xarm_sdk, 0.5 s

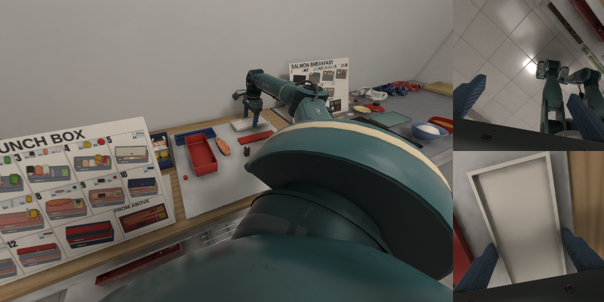R 395 -690 39, 1 0 -100, 86 -52 1, 83. L 273 330 223, 0 0 -100, 0 -100 0, 110. Base. Head -53 42. Camera 80 -67 445, 45 -59 -67, -80 -60 0
right.set_servo_cartesian([394.8, -689.6, 39.3, 179.6, -0.3, 58.8])
right.set_gripper_position(645)
left.set_servo_cartesian([272.7, 330.2, 223.4, 180.0, 0.0, 0.0])
left.set_gripper_position(850)
base.move(0.0, 0.0, 0.0)
head.move(-53.1, 42.0)

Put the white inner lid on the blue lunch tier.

right.set_servo_cartesian([423.3, -625.2, 107.7, 179.4, -0.4, 74.2])
right.set_gripper_position(568)
left.set_servo_cartesian([272.6, 330.4, 223.3, 180.0, 0.0, 0.0])
